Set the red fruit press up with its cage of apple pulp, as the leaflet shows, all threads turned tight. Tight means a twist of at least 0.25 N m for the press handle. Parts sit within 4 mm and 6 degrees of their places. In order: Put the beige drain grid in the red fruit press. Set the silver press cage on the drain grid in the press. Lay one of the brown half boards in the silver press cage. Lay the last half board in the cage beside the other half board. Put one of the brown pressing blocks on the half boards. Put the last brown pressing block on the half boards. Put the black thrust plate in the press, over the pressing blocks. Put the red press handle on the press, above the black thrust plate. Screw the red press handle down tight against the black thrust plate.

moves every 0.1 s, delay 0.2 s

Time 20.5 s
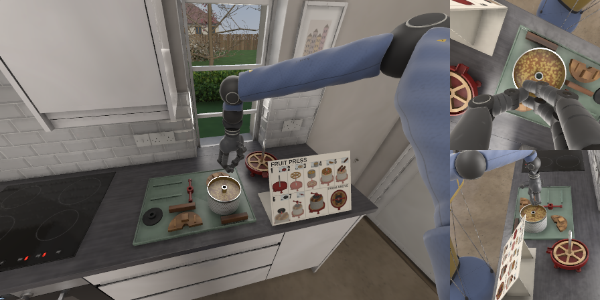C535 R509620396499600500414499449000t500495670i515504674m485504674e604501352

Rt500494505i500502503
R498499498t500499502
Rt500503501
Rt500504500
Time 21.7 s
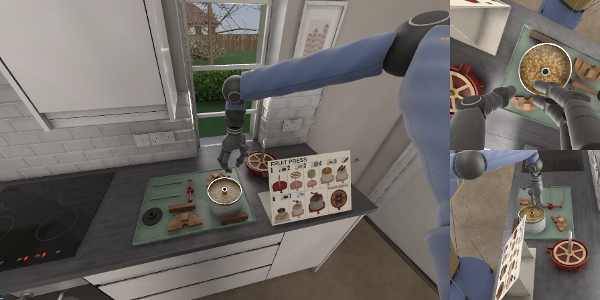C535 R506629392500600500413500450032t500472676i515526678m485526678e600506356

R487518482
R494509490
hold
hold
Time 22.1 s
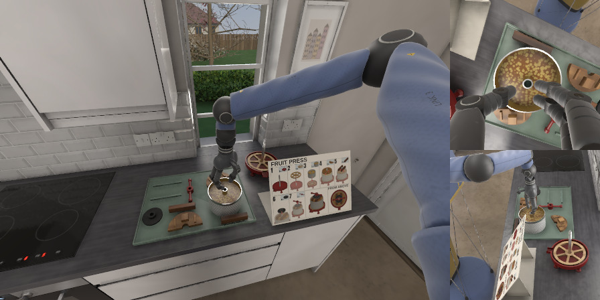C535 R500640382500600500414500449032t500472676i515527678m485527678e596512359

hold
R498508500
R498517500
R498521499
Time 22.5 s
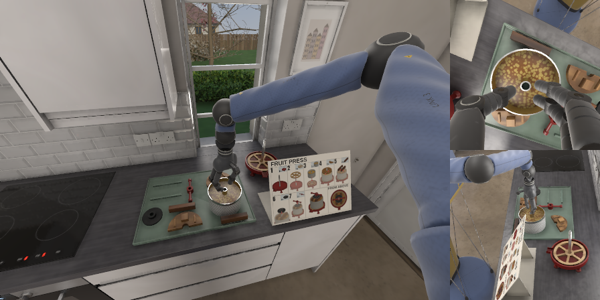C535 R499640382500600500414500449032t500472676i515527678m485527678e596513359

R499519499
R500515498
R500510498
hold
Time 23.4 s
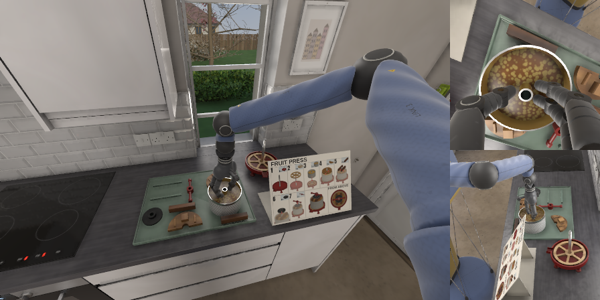C535 R499651383500600500414500449032t500472676i515527678m485527678e595520362

Rt500504500i500496500m500495500
Rt500504500i500495500m500495500
Rt500504500m500495500
Rt500504500i500496500m500495500
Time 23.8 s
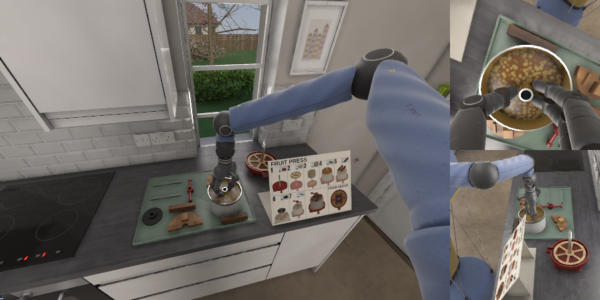C535 R499651383500600500414500449024t500476676i515523678m485522678e595520362

Rt500501500i500495500m500495500
Rt500499500m500495500
Ri500501500m500495500
Rt500510496i500494497m500494497
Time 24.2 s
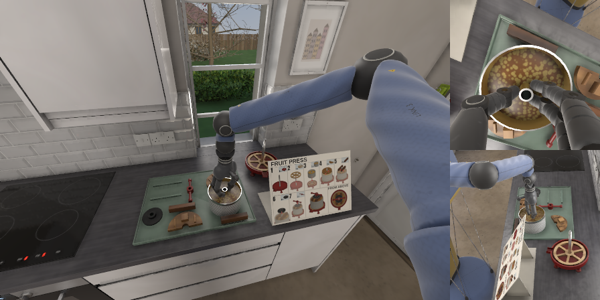C535 R499651383500600500414500449017t500477677i515518678m485516679e595520362

R499499499t500521492i500486495m500487494
Rt500522491i500484494m500486493
Rt500519492i500487495m500487494
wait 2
R498497499
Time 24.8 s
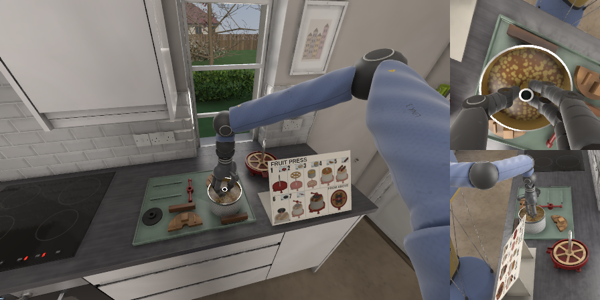C535 R499651383500600500414500449012t500481676i515516677m485514677e595520362

R498496499t500521491i500485494m500485494
R498495499t500523489i500483493m500483492
R499493499t500526488i500481492m500481492
R499492499e499493498
R499487499t500525488m500481491e501490497
R498479498
R499470499
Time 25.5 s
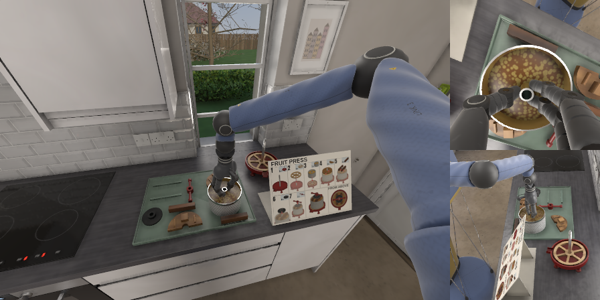C535 R499650382500600500414500449011t500482676i515517678m485515678e595517361

R500459500
R504454504
R507455509
R514458517e510479488
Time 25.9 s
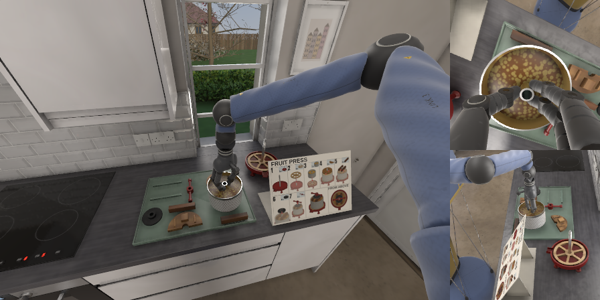C535 R500638382500600500414500449011t500482676i515517678m485515678e596512359

R520459525e512479487
R526460530e514483487
R529462533e514484487
R531464535e512485488
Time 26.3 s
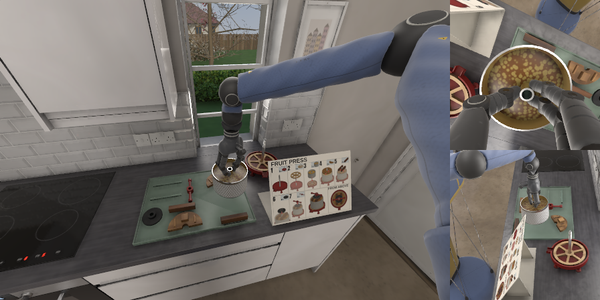C535 R509621393500600500414500449011t500482676i515517678m485515678e604502352

R532464536501501499500e508483488
R531465536e500473486
R531464536501501499500e497473487
R532463537e497480490
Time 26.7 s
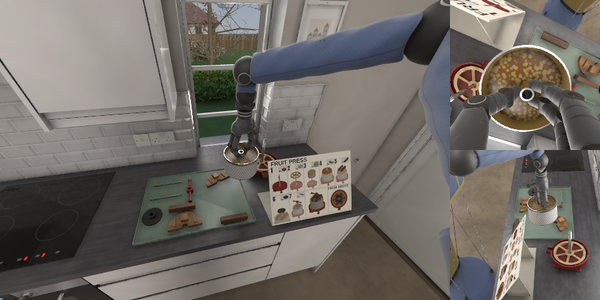C535 R522608408500600499413499450011t500482676i515517678m485515678e607493346

R533466537e497489494
R533469538501501500500e494492498
R533472539e491494501
R534477540501501499500e487498505
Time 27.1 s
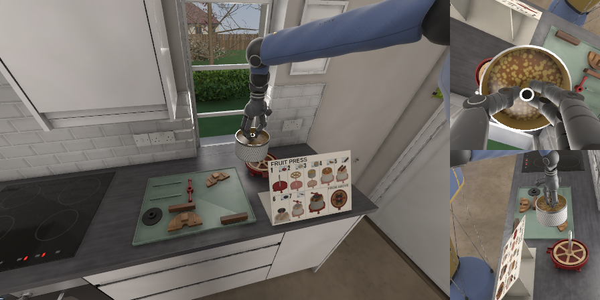C535 R537595425499600499413499451011t500482676i515517678m485515678e607486342

R532484539501501499500e485503509
R529491536e484507511
R525497530e485510512
R519501522e487511512
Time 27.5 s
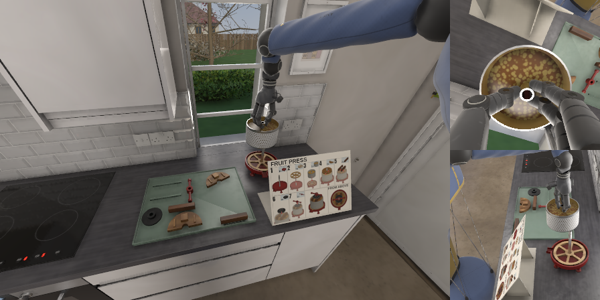C535 R552590441499600499412499452011t500482676i515517678m485515678e603486344

R512501514e490510510
R506500507e492508508
Re493505506
hold
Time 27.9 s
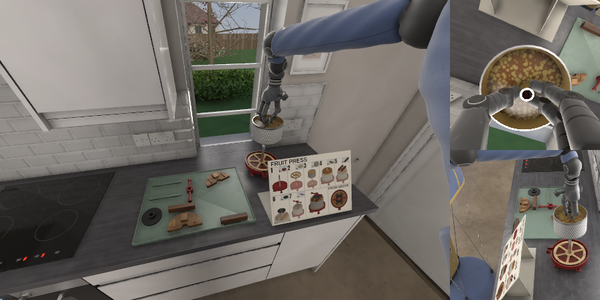C535 R558592449500600500412500452011t500482676i515517678m485515678e600489346

hold
hold
R499495499
hold
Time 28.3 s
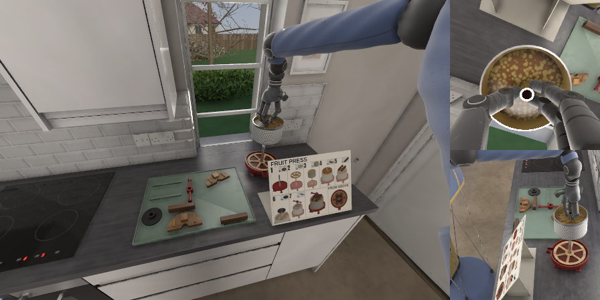C535 R558593449500600500412500452011t500482676i515517678m485515678e600489347

R499495498
hold
hold
hold
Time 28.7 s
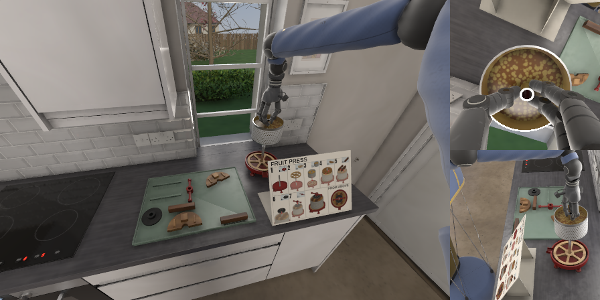C535 R558593449500600500412500452011t500482676i515517678m485515678e600489346

R498499497
R497503496
R497505496
R498503498
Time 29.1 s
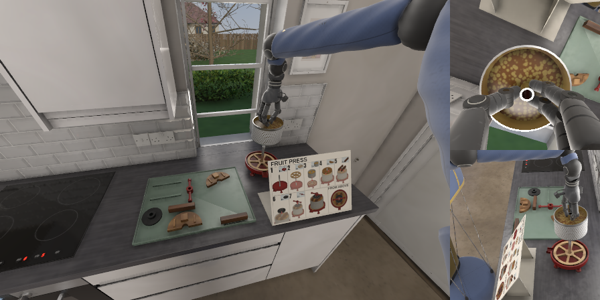C535 R558595449500600500412500452011t500482676i515517678m485515678e601490347

R499505499
R500508499499500501500e495511509
R500513500498500502500e495514510
R500517501498500502500t500524489i500480491m500480491e494517512
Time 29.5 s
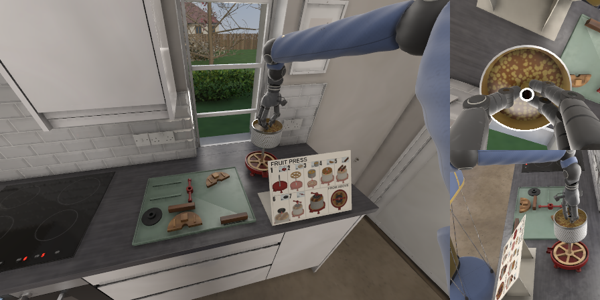C535 R558600449500600499412499452011t500482676i515517678m485515678e602493348

R500522500e497519511
R500526499e499521511
R499529498500500500500e500522510
R499529497e499521510
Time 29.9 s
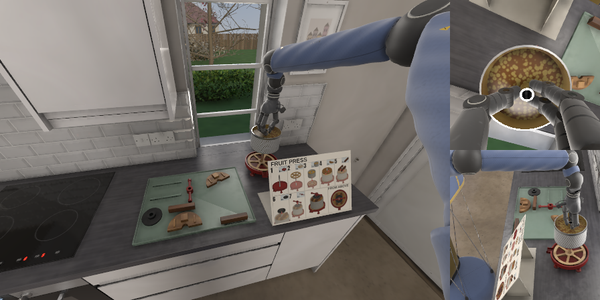C535 R558612449498600497412497452011t500482676i515517678m485515678e602500351

R498529498e499522510
R499528498e499523510
R499526498e499523509
R499522498e502525508
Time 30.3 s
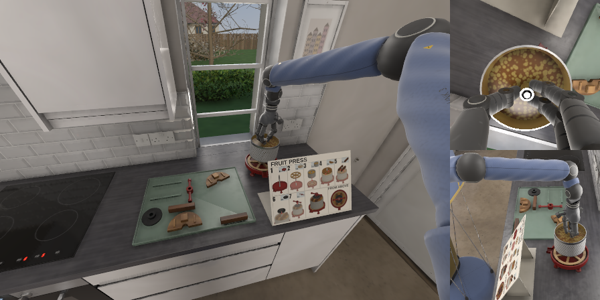C535 R558627449498600497412497452011t500482676i515517678m485515678e603508354

R499514498
R499508498
R499503499
R499501498
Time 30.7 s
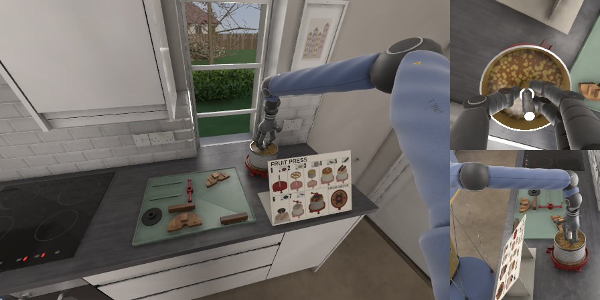C535 R558636449498600497412497452011t500482676i515517678m485515678e605515356

R499498499
hold
hold
R499495499
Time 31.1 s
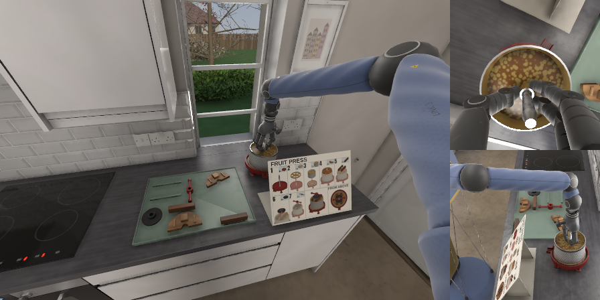C535 R558637449498600497412497452011t500482676i515517678m485515678e605516356

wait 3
R499499498t500515494i500487495m500488495
R499500498t500503499i500498499m500498499
R499500498t500499500i500501500m500501500
Rt500498500i500503500m500502500
Rt500497500i500503500m500503500
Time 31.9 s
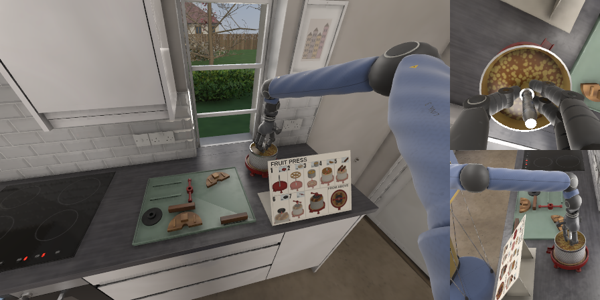C535 R558637450498600497412497452013t500481676i515517678m485516678e605516357

Rt500494500i500506500m500508500
Rt500486500i500513500m500515500
Rt500485500i500511500m500512500
Rt500486500i500507500m500507500
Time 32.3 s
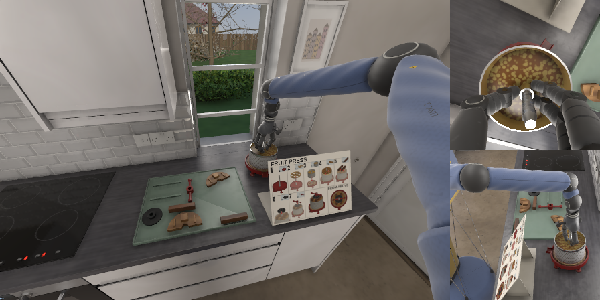C535 R559638450498600497412497452022t500477676i515522678m485521678e605516357

Rt500490500i500502500
Rt500494501
hold
R499495499t500499501
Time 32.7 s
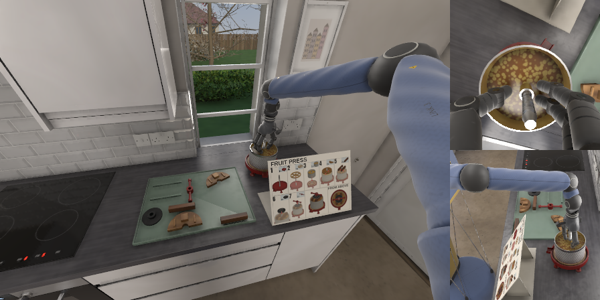C535 R559638450498600497412497452046t500463676i515531678m485531678e605516357

R499487499t500500501
R495480502t500505500
R487478507t500506500
R476479511500499500500t500506500
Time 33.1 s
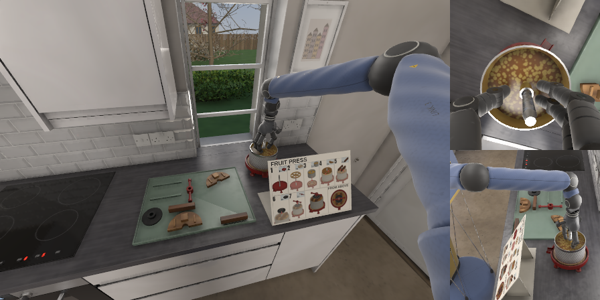C535 R559635450498600497412497452047t500461677i515531678m485531678e604514356

R462482510501498499500
R451487503501498499500e463498511
R443494490501498499500e468498509
R442501479501498499500e476501507
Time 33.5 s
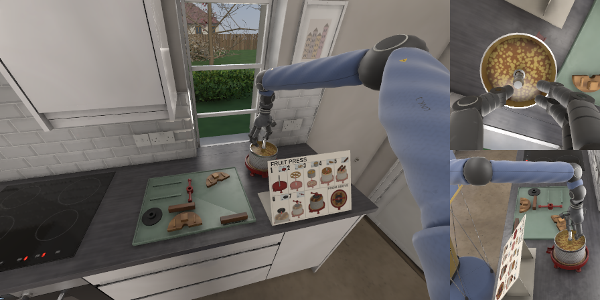C535 R547627454498600498413497451040t500468677i515531678m485531678e592512360

R443509472501498500500e481506507
R446516469501498500500e484510507
R449521467500498500500e484512507
R450526467500498500500
